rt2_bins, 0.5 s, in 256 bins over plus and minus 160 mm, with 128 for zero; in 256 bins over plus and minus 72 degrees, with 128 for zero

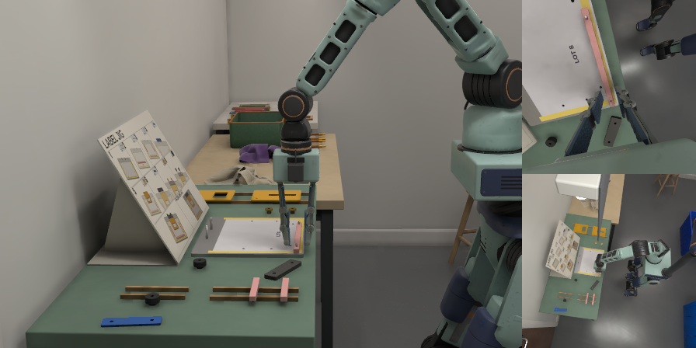R 465 151 39, 0 0 -100, -100 1 0, 30. Base. Camera 424 1607 514, 8 -97 -23, -100 -7 -2

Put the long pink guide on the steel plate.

0 128 128 125 128 128 128 255 128 128 128
